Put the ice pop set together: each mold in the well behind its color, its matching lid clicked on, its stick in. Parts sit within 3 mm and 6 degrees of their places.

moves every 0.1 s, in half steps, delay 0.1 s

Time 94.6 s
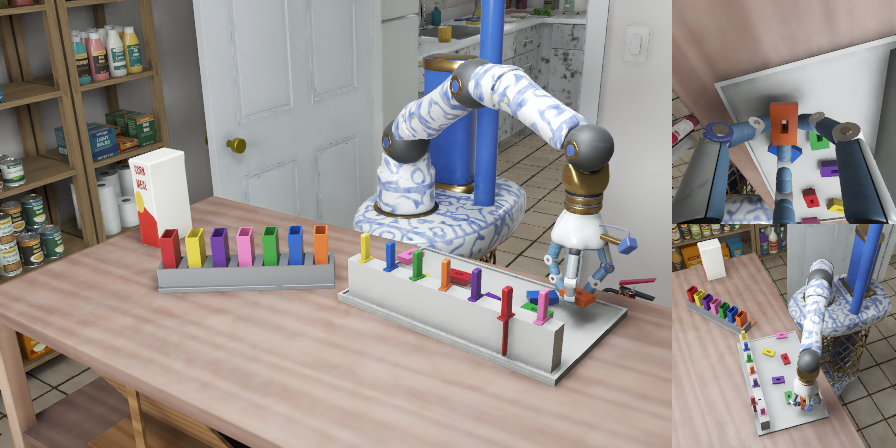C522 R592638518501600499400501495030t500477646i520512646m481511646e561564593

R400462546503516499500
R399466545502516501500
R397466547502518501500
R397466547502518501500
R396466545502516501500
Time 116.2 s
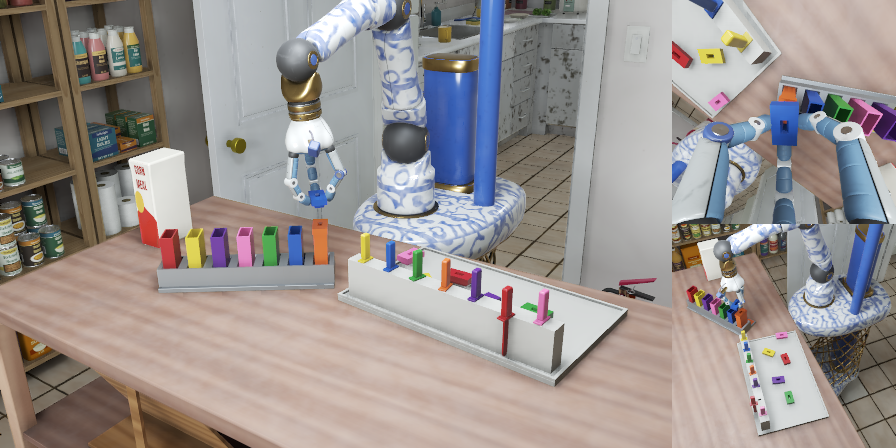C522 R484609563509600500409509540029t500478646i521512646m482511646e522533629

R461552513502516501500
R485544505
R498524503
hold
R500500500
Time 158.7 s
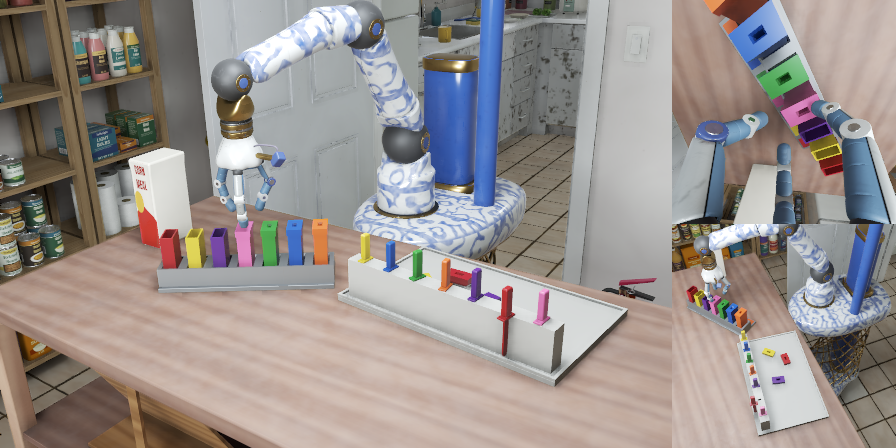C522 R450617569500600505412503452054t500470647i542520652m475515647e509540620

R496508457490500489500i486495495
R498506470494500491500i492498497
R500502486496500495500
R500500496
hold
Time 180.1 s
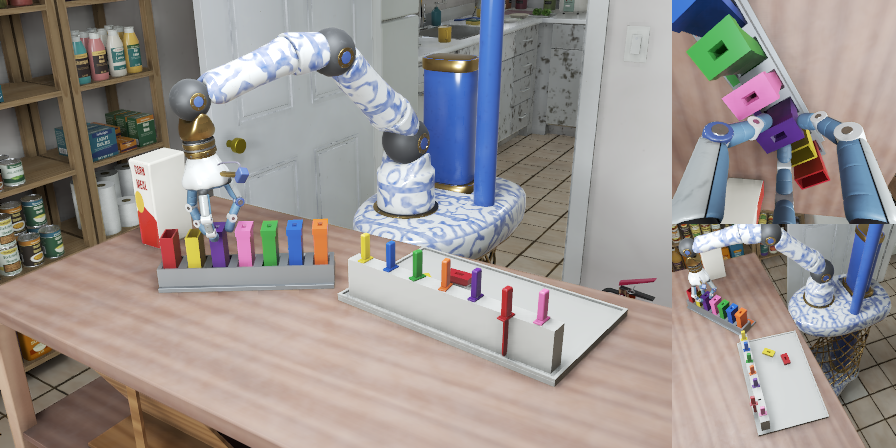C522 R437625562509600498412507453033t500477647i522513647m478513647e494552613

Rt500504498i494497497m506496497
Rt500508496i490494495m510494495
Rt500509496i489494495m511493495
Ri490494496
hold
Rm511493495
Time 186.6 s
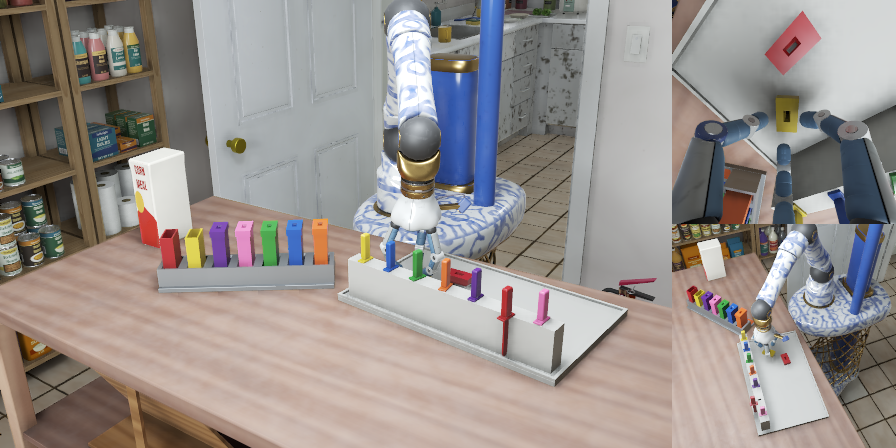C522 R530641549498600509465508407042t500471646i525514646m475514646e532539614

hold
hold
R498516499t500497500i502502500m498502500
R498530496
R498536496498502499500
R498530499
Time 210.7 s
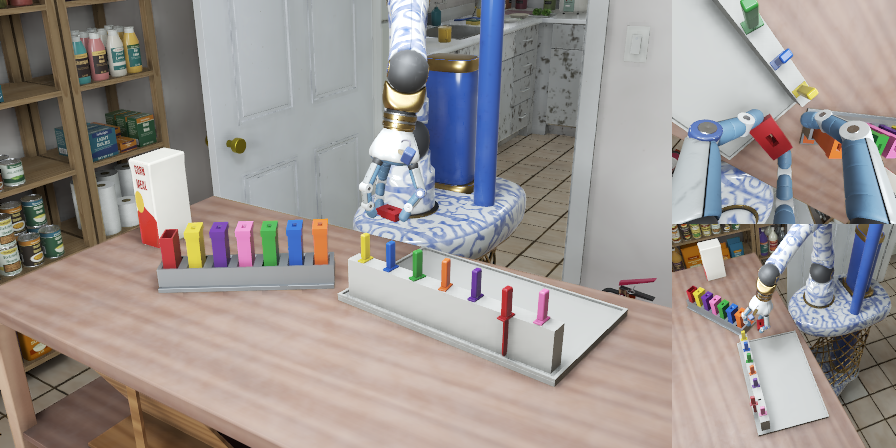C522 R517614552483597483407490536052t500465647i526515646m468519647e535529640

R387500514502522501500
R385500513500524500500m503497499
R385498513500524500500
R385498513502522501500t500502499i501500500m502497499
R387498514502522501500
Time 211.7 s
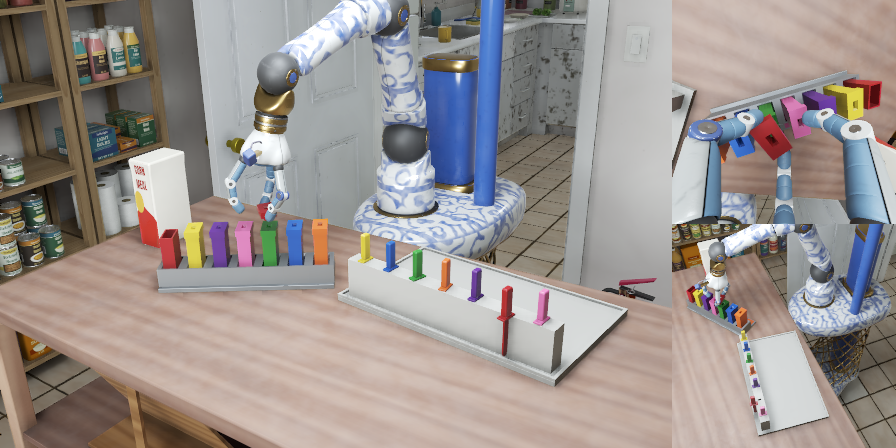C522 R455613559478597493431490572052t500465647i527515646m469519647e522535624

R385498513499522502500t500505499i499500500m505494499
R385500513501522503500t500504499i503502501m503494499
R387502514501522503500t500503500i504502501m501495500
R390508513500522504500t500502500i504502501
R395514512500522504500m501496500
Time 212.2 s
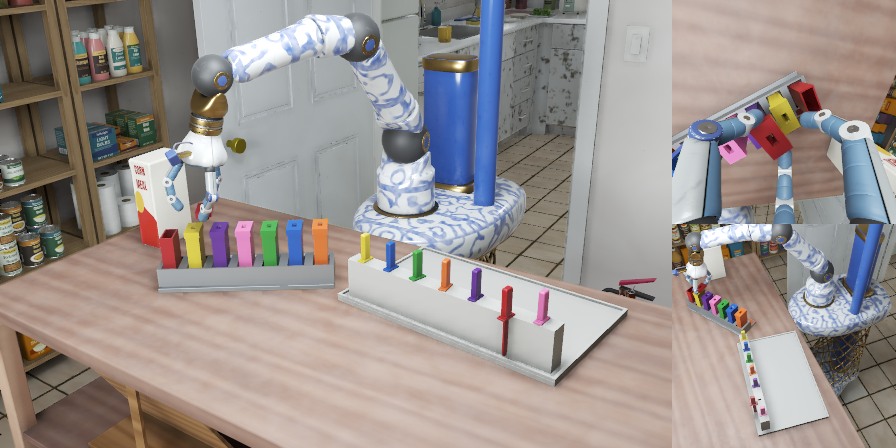C522 R425613563477597498447489584052t500465647i526515646m469519647e506546613

R416520509498518503500i502502500m502497499
R446528506499510502500t500502499i502501500m502498499
R475524503499504502500
R493512500
Rt500505499i497499500m505495499
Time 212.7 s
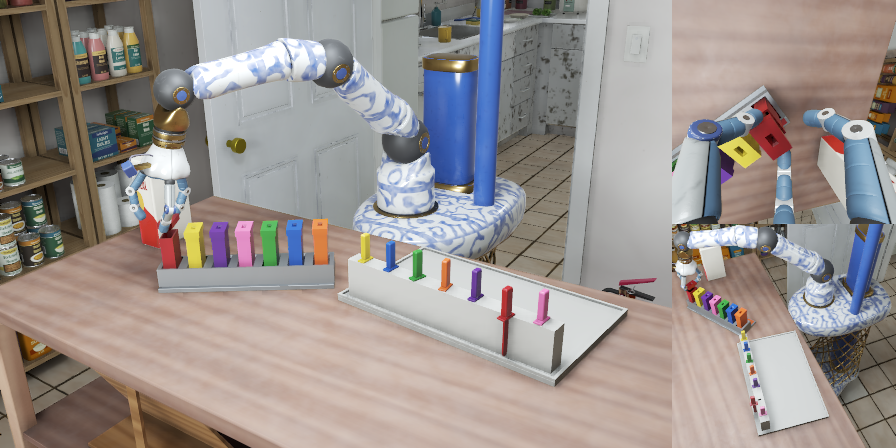C522 R409619565476597500457489590055t500464647i529517646m468519647e493557608

Rt500508498i493496498m509493497
Rt500509498i492496498m510492497
R500500500t500507499i496497499m508493498
Rt500505499i501500500m505493499
Rt500503499i504502501m503494499
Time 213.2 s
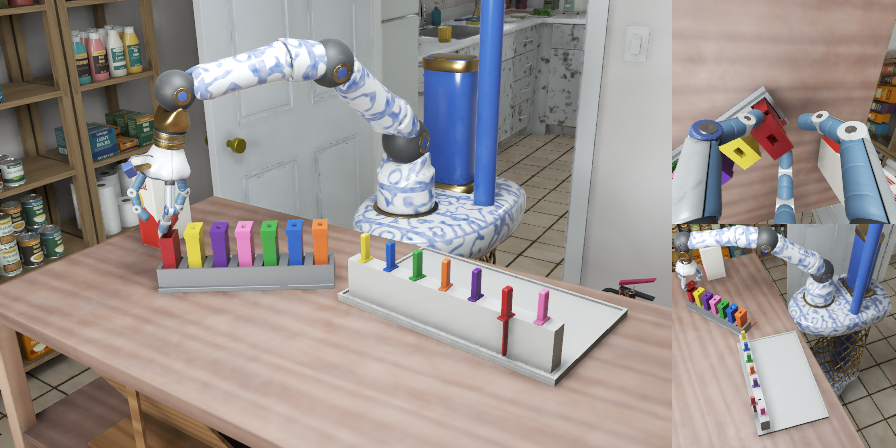C522 R409619565475597500457489590048t500466647i522513644m470520646e493557608

Rt500503499i505503501m501494499
R500502500t500502499i504503501m501496499
R501504498501498503500i503502501m501497500
R499506497501496503500
R499506497t500505499i498499500m505495499
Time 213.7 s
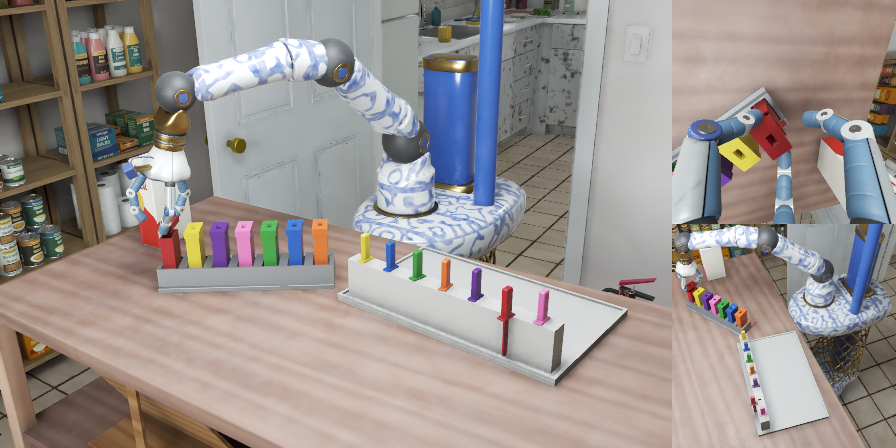C522 R409620564475597500457489589054t500465647i528516646m468519647e493557608

R498508499500498500500t500506499i496498499m508493498
R500514500500498500500
R500516500t500504499i499499499m506494498
R500514500i501501500m503495498
R500508500t500503500i503501501m502495499
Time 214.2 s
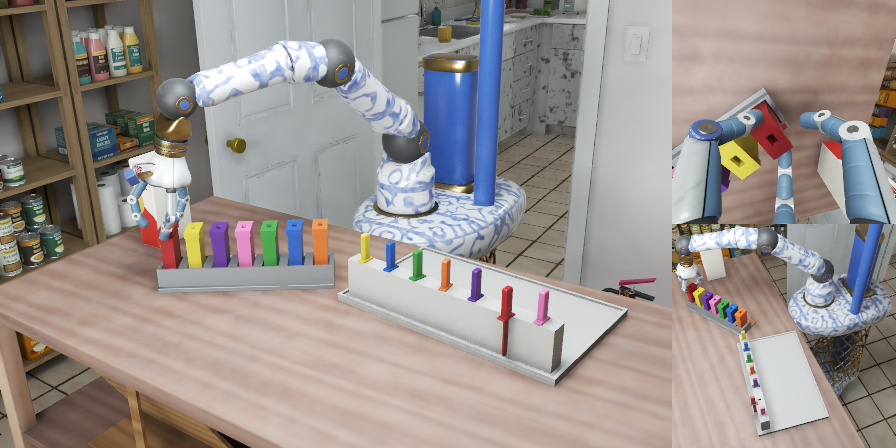C522 R409623564474597500455488589051t500465647i525514645m469519647e494557608

Rt500502499i503502501m501496499
Rt500502500
Ri502501501m501497500
Rt500504499i500499500m503495499
Rt500502500i499500500m501498500
R500502500t500500499i499500500m501500500
Rt500499500i501501500m499500500
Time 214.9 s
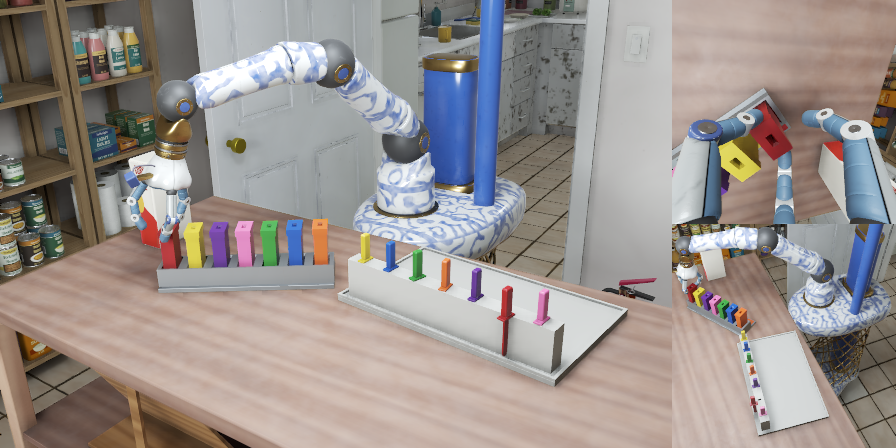C522 R409624564474597500455488589053t500465647i527516646m468519646e494557608

Rt500498500i502501500m498501500
Rt500497500i503501500m497501500
Rt500496500i503502500m496501500
Rt500493500i509505500m493503500
Rt500494500m495502500
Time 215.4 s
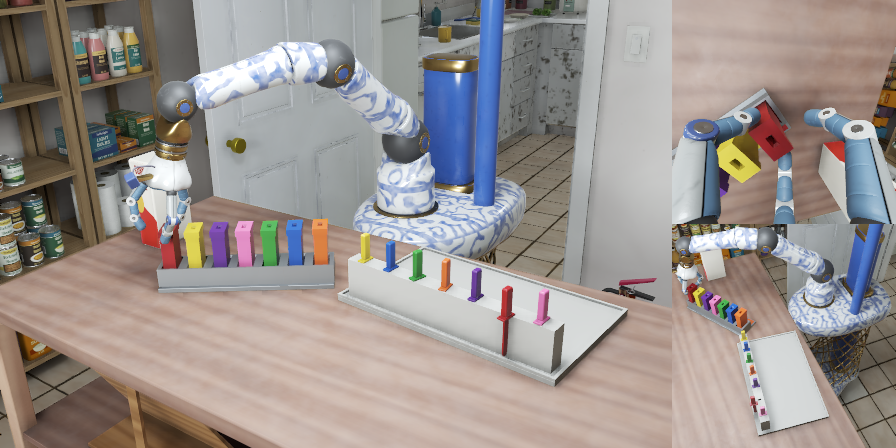C522 R409624564474597500455488589060t500461647i530518646m466521646e494557608

Rm497501500
hold
hold
hold
R500490500
R500474500
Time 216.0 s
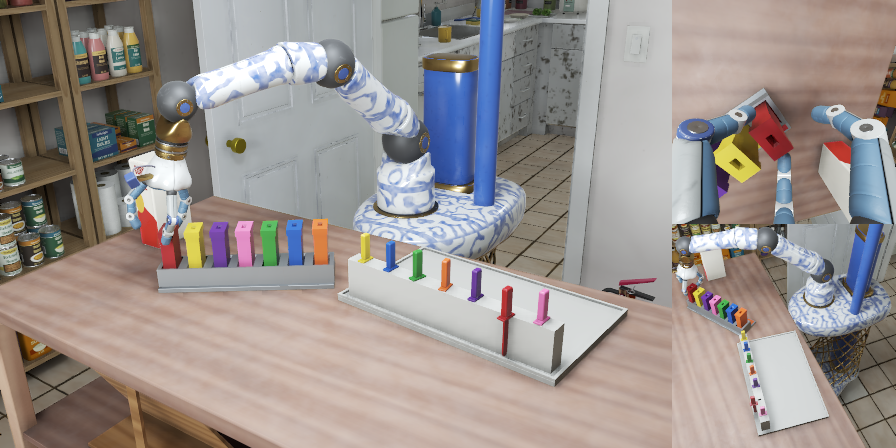C522 R409624564474597500455488589072t500456647i537522646m462523646e494557608

R500468500
R500476500
R509490501
R529504502502500501500
R547510501501498503500
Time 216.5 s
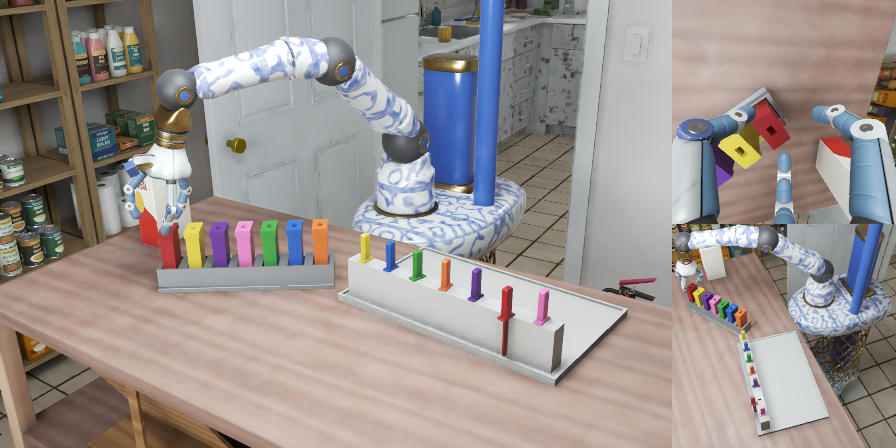C522 R410619564474597500455488589072t500456647i537522646m462523646e494556608

R555514499
R554516501
R547516501502500501500
R532514501
R514516500
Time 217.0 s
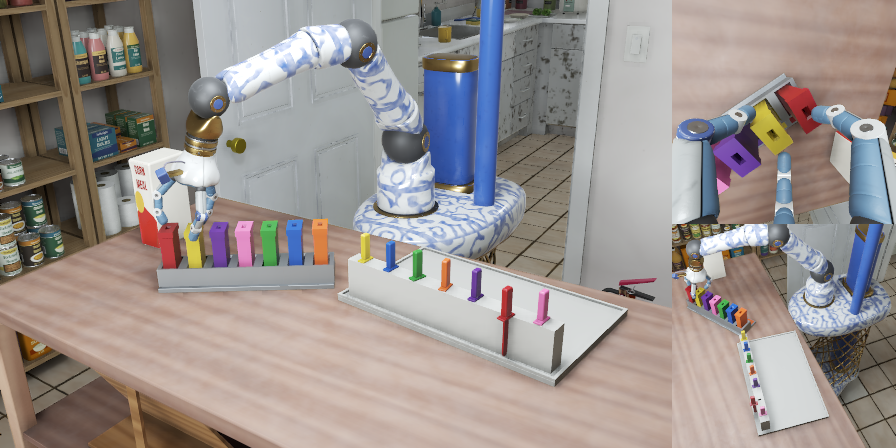C522 R422622564472596500454487588072t500456647i537522646m462523646e505548610

R502520501
R500524500
R502524501i501500501
R500530500
R497532501i498499502
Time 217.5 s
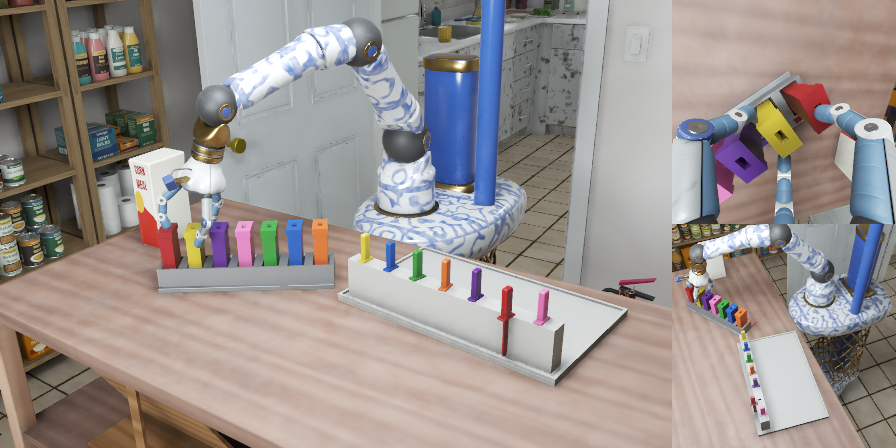C522 R424626564470596500455486588075t500456647i541524645m462523646e507548610

R497532501i496498503
Ri495497503
R498528499i494496504
R497512501i493496504
R497486501i492495504
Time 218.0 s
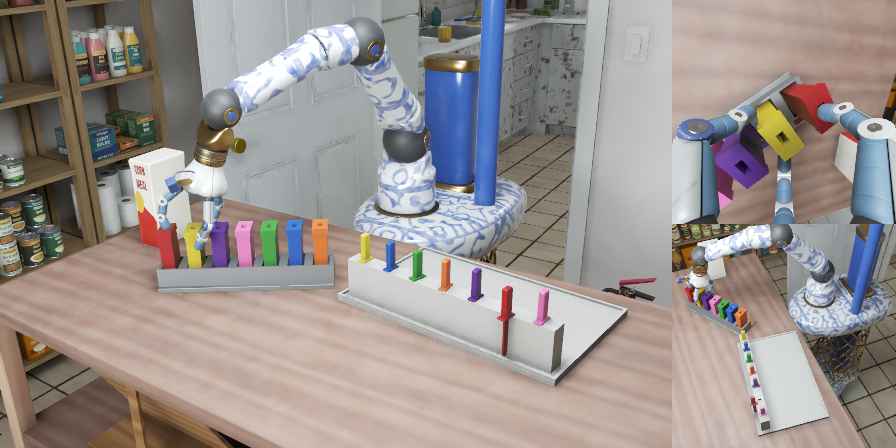C522 R425627564468595499455485588076t500456647i543525645m462523646e508547610

R496470500i492495503
R497466501i494496502
R490472501i500500499
R471482501i503502498
R452488501
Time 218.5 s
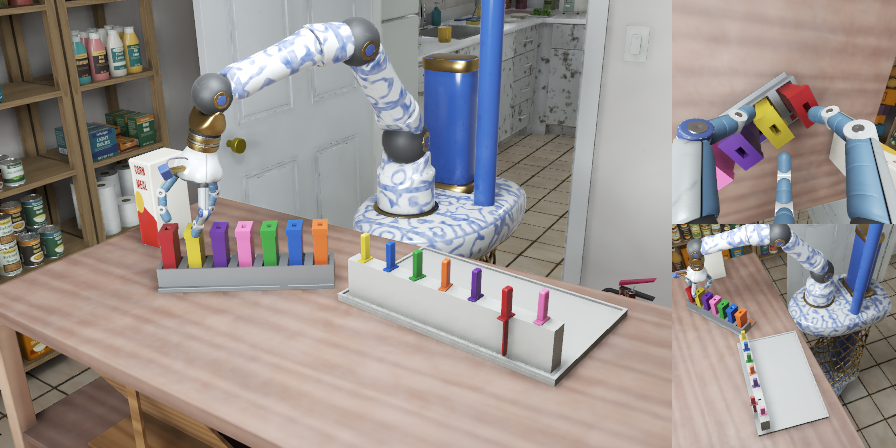C522 R423620564472596500454487588070t500456647i535520648m462523646e506547611

R444488503
R447488502
R452490501
R467494500
hold
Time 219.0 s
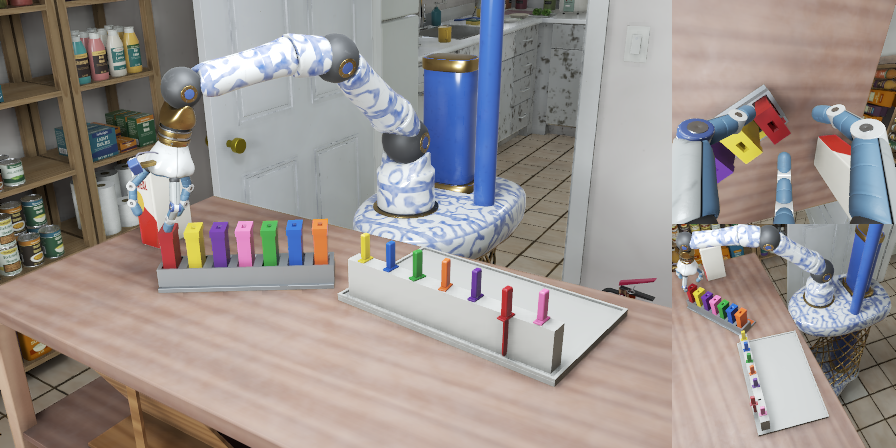C522 R411618565473596500454487588073t500456647i538522646m462523646e496555609

R498498499
hold
hold
hold
hold
R499512502500496500500
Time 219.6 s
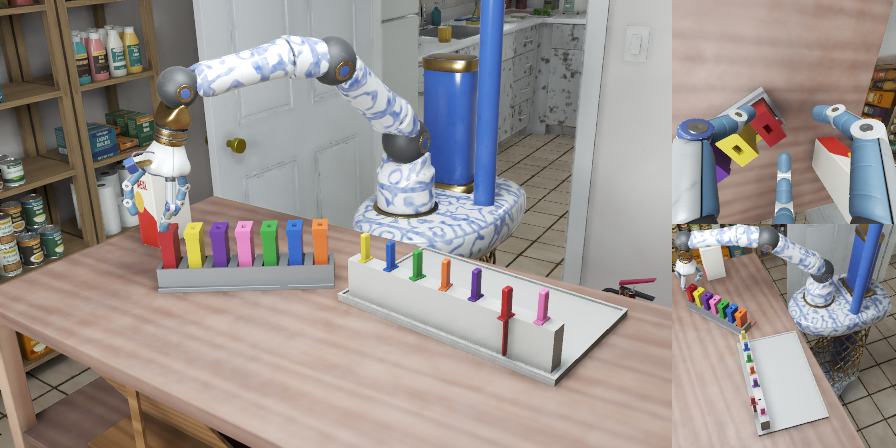C522 R409617564472596500454487588073t500456647i538522646m462523646e494556608

R499526502
R500530500500496500500
R500526500
R500516500
hold
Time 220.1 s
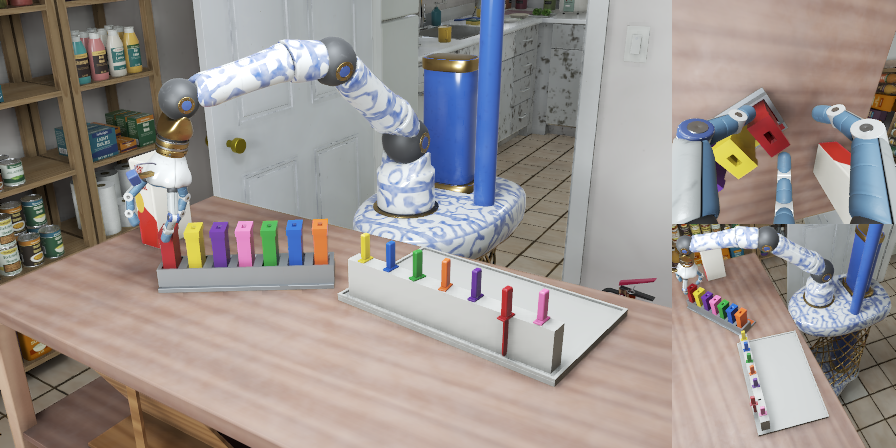C522 R409623565473596500452487587073t500456647i538522646m462523646e494556608

hold
hold
Rt500505500i496498500m504497500
hold
Rt500505500i496498500
Rt500505500i496498500m504498500
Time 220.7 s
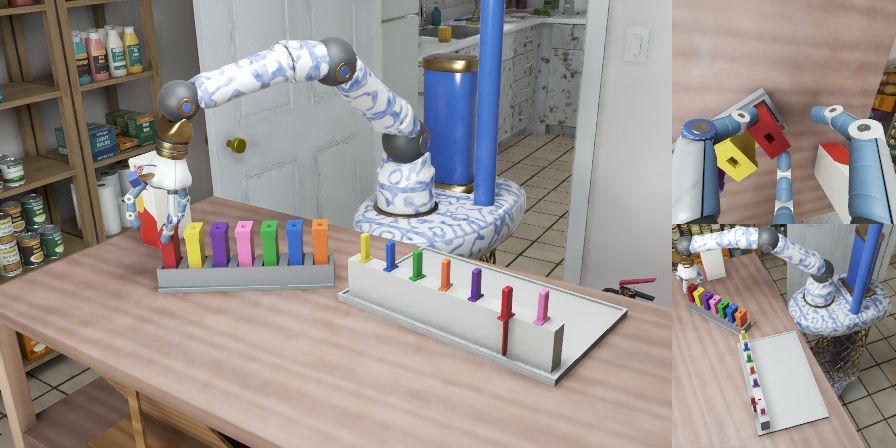C522 R409623565473596499452487587066t500460647i535521646m465520646e494556608

Rt500505500i496498500m504498500
Ri496498500m504498500
Rt500502499i497498499
Rt500505498i493496498m507495498
Rt500509497i489494496m511492496
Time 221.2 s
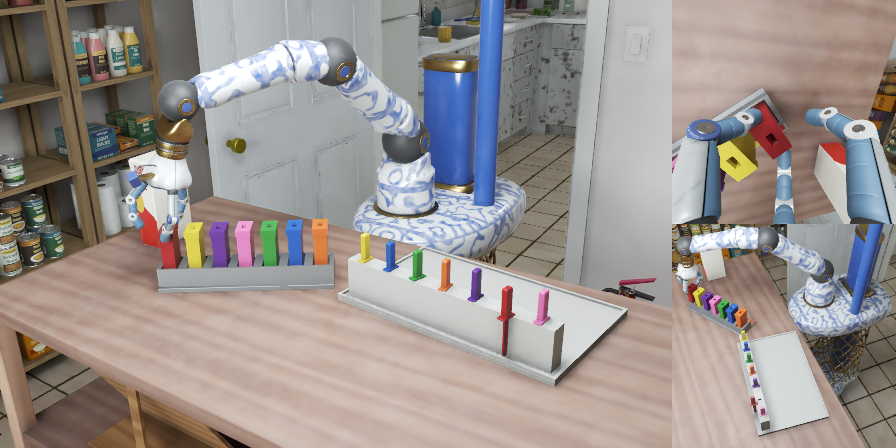C522 R409623564473596499452487587057t500463646i531518646m468519647e494556608

Rt500509498m511492496
Rt500511498i492495498m512491497
Rm510490497
Rt500509498i500499500m508490497
Rt500506499i504502502m505491498
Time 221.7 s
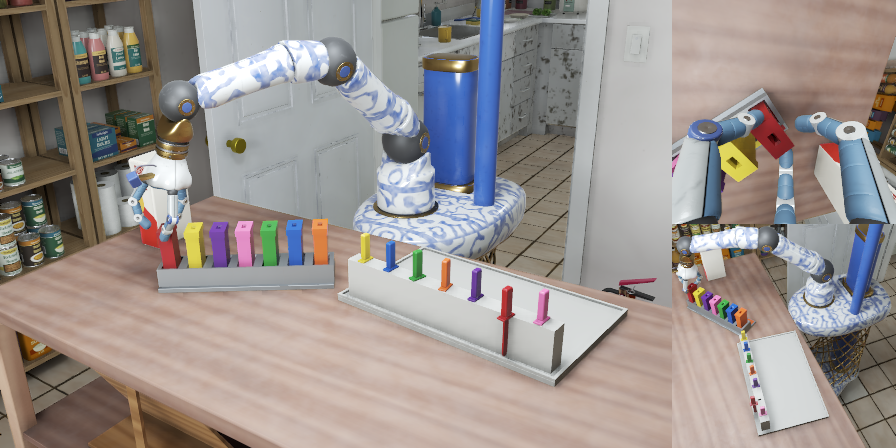C522 R409624564472596499452487587045t500466646i519511643m471520646e494556608

Rt500504499i506504502m503492498
R500494500t500502499i507504502m501494499
R500488500t500502500i506504502m501495500
R500484500t500502500m501496500
R500484500t500505499i500500501m504495498
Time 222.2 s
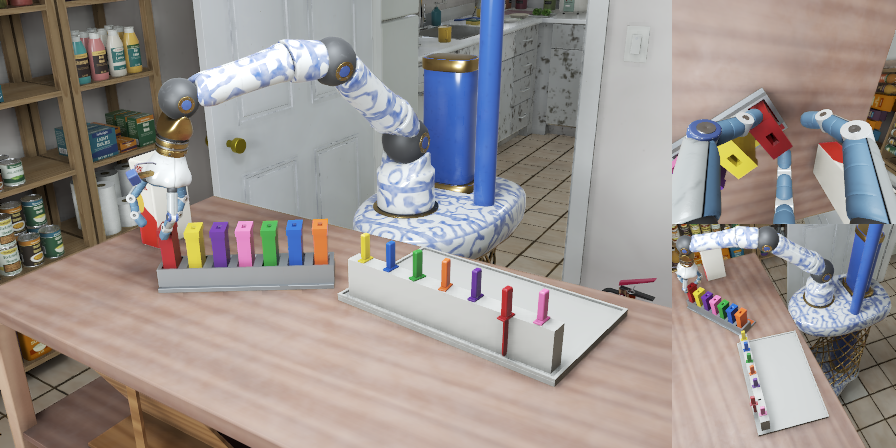C522 R409622564472596499452487587053t500464647i527516645m468519647e494556608

R500486500t500506499i498498500m506494498
Ri497498499
hold
Rt500504499i501501500m504495499
Rm503496499
Rt500503500i503502501m502496500
Rm502497500
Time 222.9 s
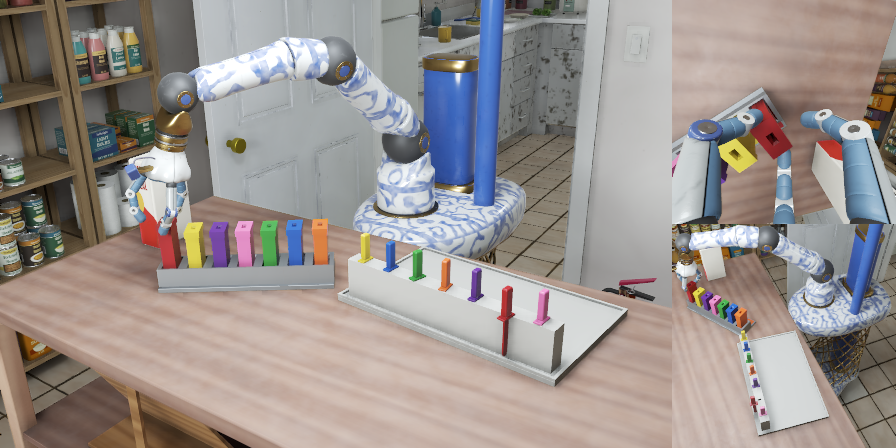C522 R409620564472596499452487587052t500464647i526515646m469519647e494556608

Ri502501501
Rt500502499i502501500
R502502501m502498499
R503510499499500502500
R504516498501500503500
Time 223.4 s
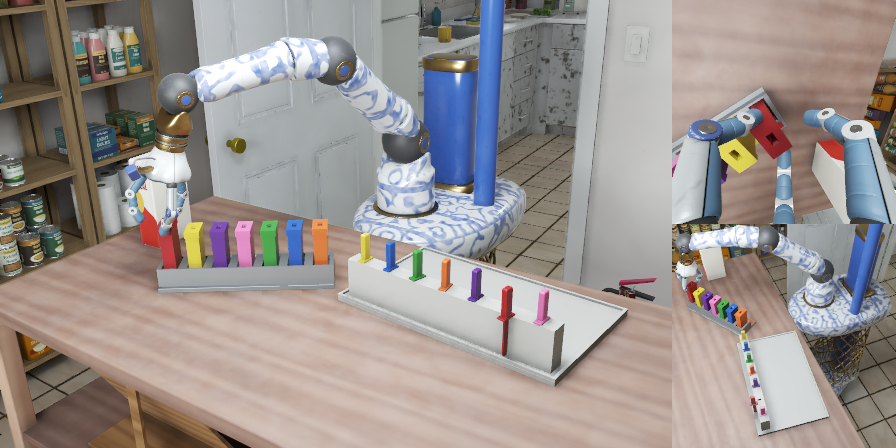C522 R409620565472596499452487587055t500464647i529517646m468519647e494556608

R504518498501500503500t500505499i497499500m506495499
R503516499501500503500t500507499i494497499m509493498
Rt500507498i494496498
Ri497498499m506494498
Rt500504499i501500500m504494499
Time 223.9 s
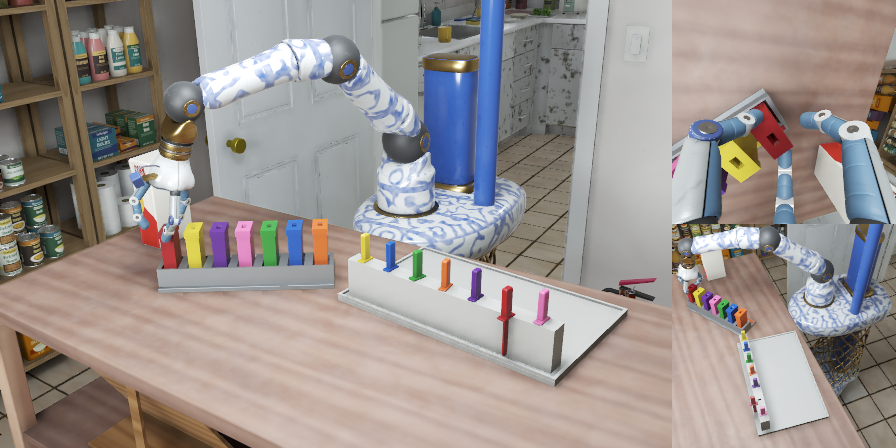C522 R410624564470595500452486587050t500465647i524514645m470519647e496555608

Rt500503499i503502501m503495499
R500502500t500502500i502501501m502497500
Rt500501500i499499500m501500500
Rt500499500i499499499m499501500
Rt500499500i500500499
Rt500498500i502501500m498501500
Rt500497500i503502500m497501500
Rt500492500i510506501m493503500
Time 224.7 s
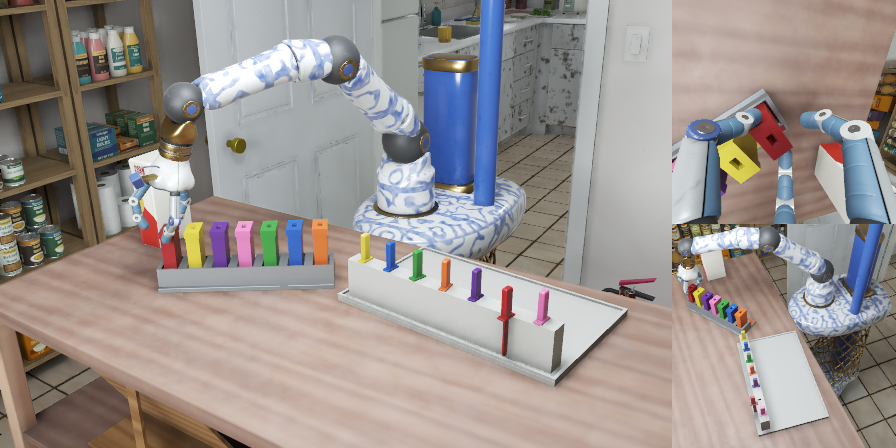C522 R410624564470596500452486587054t500463647i526515645m468521647e496555608

Rt500492500i511506501m494502500
Ri510506501
Rt500498500m498500500
Ri503502501
hold
hold
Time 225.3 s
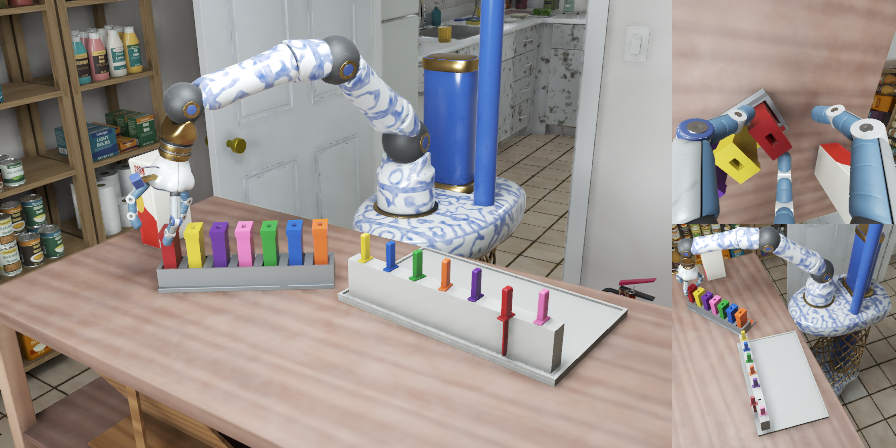C522 R410624564470596500452485587073t500455647i539522647m462522647e496555608

hold
R500492500
R500476500
R507462497
R521458492501496498500
R537462486504492498500
R553474479505488496500
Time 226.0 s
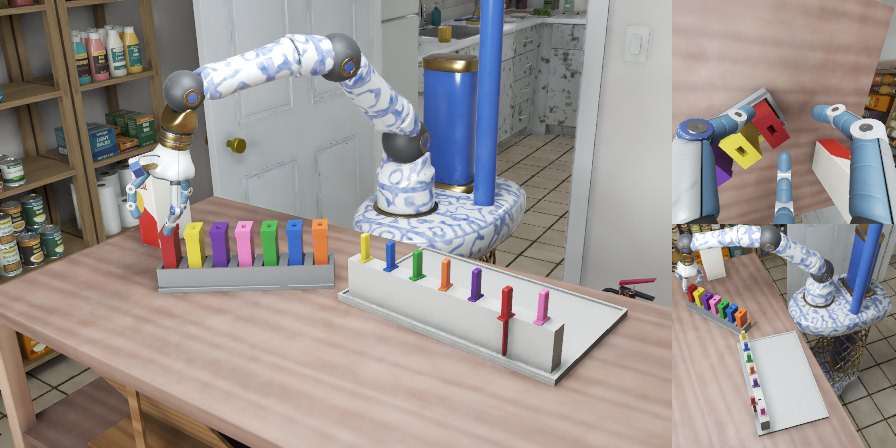C522 R411618563471596500451486586073t500455647i539522647m462522647e497554608

R556486479503486495500
R547492482502488497500
R530496490502494497500
hold
hold
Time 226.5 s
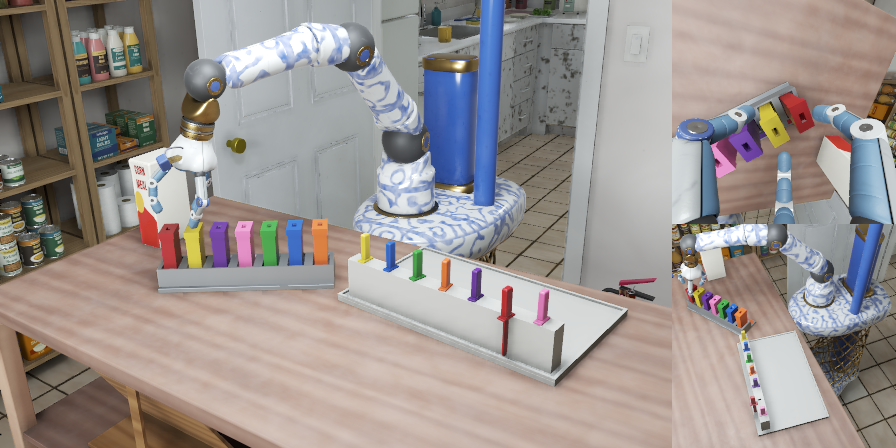C522 R423614559473596500443485581073t500455647i539522647m462522647e504550609

hold
hold
B500503500
B500512500
B500524500
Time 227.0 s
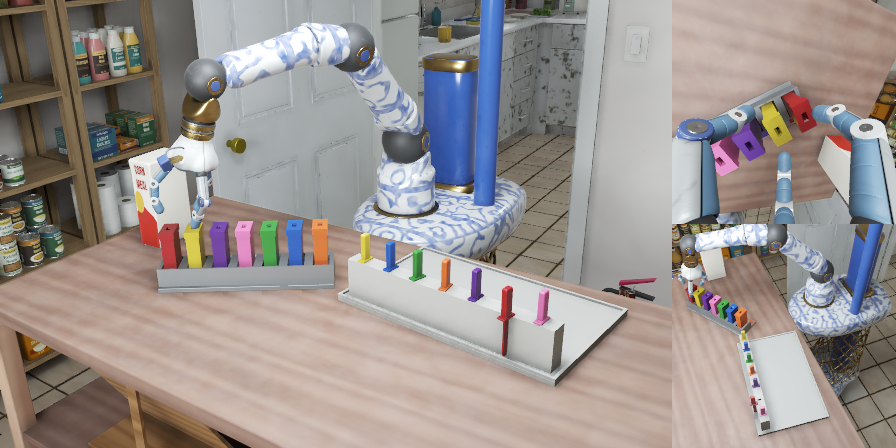C522 R424614559474597500443485581073t500455647i539522647m462522647e504550609

B500533500
R504498498 B500534500
B500526500
B500513500
hold
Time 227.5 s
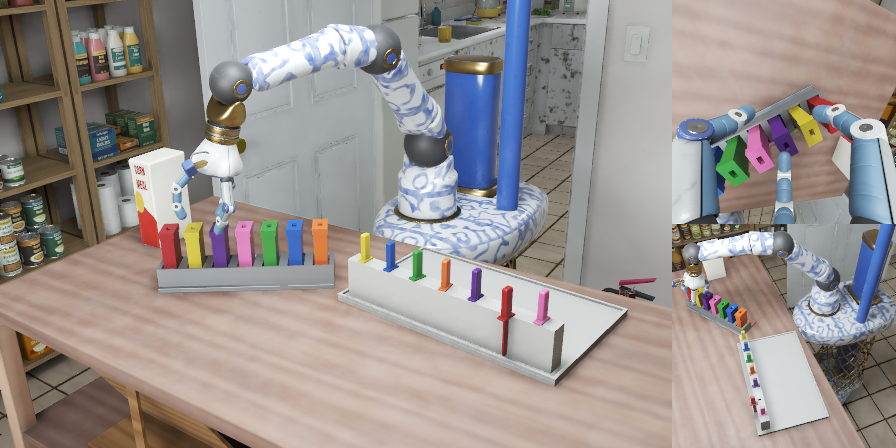C522 R436613549474596500443485581073t500455647i539522647m462522647e515550600

hold
hold
hold
hold
hold
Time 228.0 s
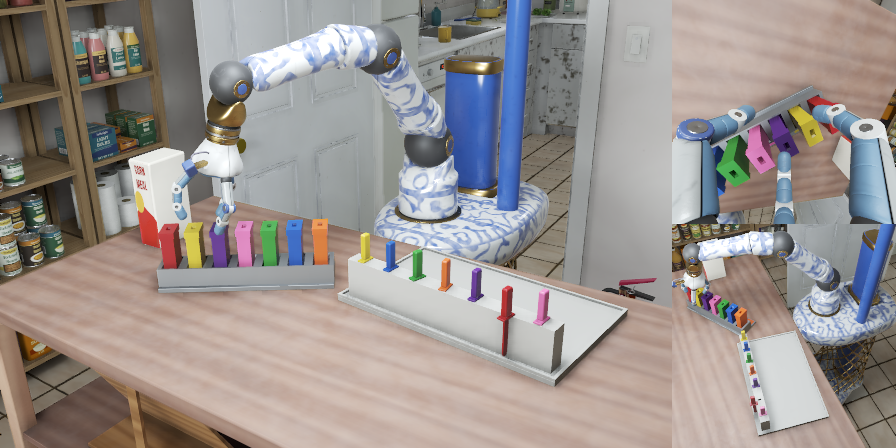C522 R436613550474597500443485581073t500455647i539522647m462522647e516550600

R521498492501494498500t500505500i496498500m504497500
R547496482502490497500t500511500i491495500m509494500
R574494473503484495500t500512500i489494500m510494500
R590494467506480494500t500512500i489494500m511494500
R599494463507476493500t500512500i489494500m511494500
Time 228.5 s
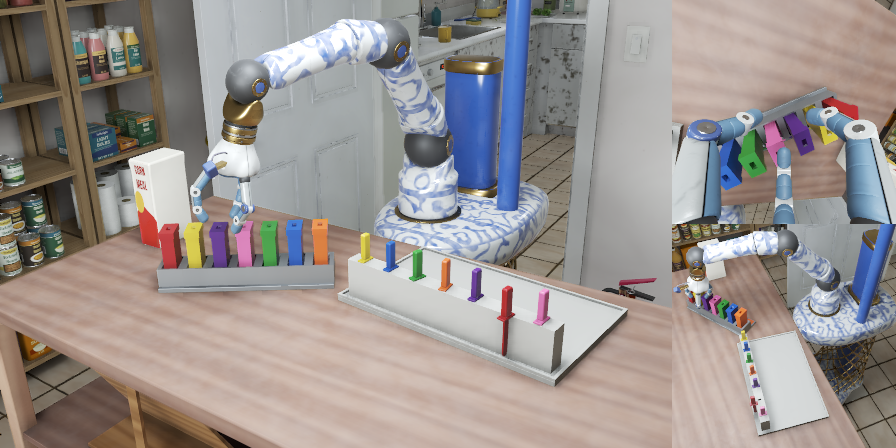C522 R447613546476597499436485575054t500466647i530518647m470517647e520547601

R602494462505476492500t500512500i490494500m510494500
R602494462505476492500t500504499i495497498m505497498
R602494462505476492500t500502500i498499500m502499500
R603494461504476490500t500501499i498499499m502499499
R603494461504474490500t500506498i494496498m506496498
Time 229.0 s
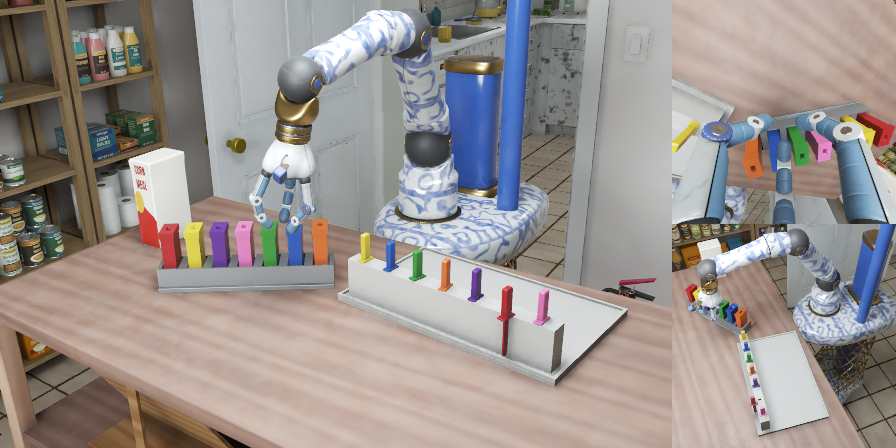C522 R474611536482598500420486558032t500476646i521512646m479512646e531543602

R603494461504474490500t500502500i499499500m501499500
R603494461504476490500i499499500m501499500
R603494461504476490500t500503499i496498498m505497498
R602494462504476490500t500500501i500500501m501500500
R603494461503476492500t500504499i496498499m505498499
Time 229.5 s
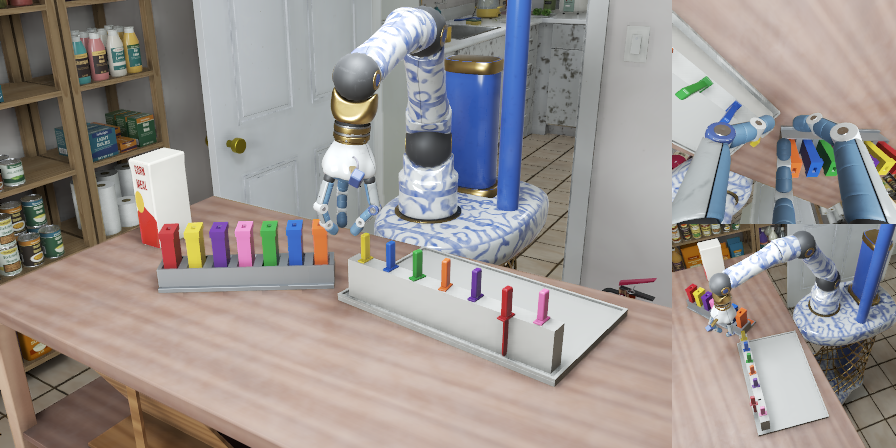C522 R501610526490599500408491538022t500480645i517509645m484509645e538542601

R602496462503476492500t500499501i502501501m498501501
R602496462501474491500t500498501i502501501m497502502
R600500461501474491500
R597506462501476491500
R590514467500478493500
